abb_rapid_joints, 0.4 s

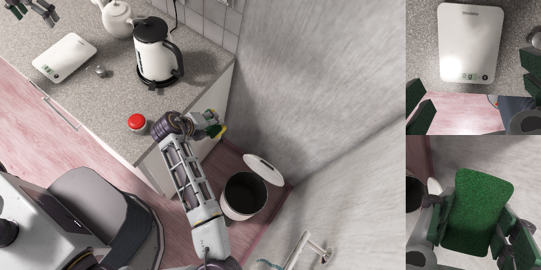R joints 121 48 -104 111 69 -83 172, 641 -203 950, 66 -20 -72, 68 -24 69, 53. L joints 152 50 -127 70 -61 115 -146, 532 454 1122, 0 0 -100, 34 -94 0, 112. Torso joints 92. Camera 304 -419 1765, 32 24 -92, 61 -79 1
T_ROB_R: MoveAbsJ [121.0,47.6,-103.5,111.2,69.4,-83.0,172.4], vmax, fine, tool0;
T_ROB_R: g_MoveTo 52.9;
T_ROB_L: MoveAbsJ [151.5,50.2,-127.4,69.9,-60.7,114.9,-146.4], vmax, fine, tool0;
T_ROB_L: g_MoveTo 112.0;
Set_torso [92.4];

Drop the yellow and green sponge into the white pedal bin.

T_ROB_R: MoveAbsJ [104.0,47.1,-91.1,105.9,62.3,-92.4,172.3], vmax, fine, tool0;
T_ROB_R: g_MoveTo 51.2;
